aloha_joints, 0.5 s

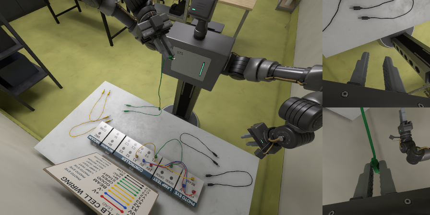R joints 145 37 -86 117 -42 21 -32, 404 -20 631, 37 77 -51, -88 46 7, 12. L joints 146 53 -136 110 -80 45 105, 407 394 335, -19 -20 -96, -50 -82 27, 26. Torso joints 739. Base. Camera 787 137 946, -49 -22 -84, -45 89 3
[2.547, 0.917, -2.381, 1.919, -1.402, 0.793, 1.839, 0.23, 2.532, 0.642, -1.502, 2.037, -0.740, 0.372, -0.566, 0.11, 0.739, 0.000, 0.000, 0.000]

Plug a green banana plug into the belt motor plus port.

[2.546, 0.913, -2.375, 1.925, -1.399, 0.794, 1.851, 0.23, 2.377, 0.666, -1.528, 2.243, -0.609, 0.087, -0.502, 0.00, 0.740, 0.000, 0.000, 0.000]
